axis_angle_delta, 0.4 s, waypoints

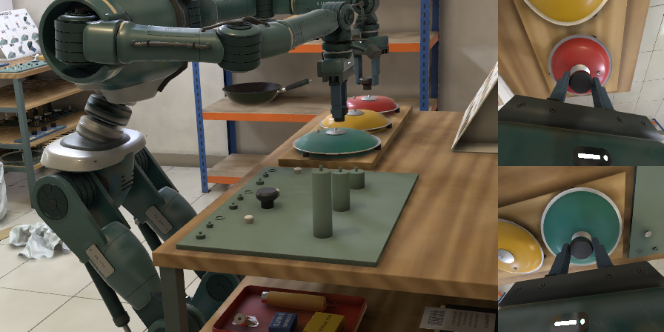R 472 134 108, 1 0 -100, 1 -100 0, 40. L 453 515 109, 1 -1 -100, -94 34 -1, 40. Base. Camera 881 -1473 461, -35 89 -28, 93 35 -6

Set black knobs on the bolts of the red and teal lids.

right position: -0.5 0.0 -0.4; gripper: 3.0
left position: 0.2 0.5 -0.5; rotation: -0.05 0.08 -1.00 0.1; gripper: 3.0
base: 0.0 0.0 0.0
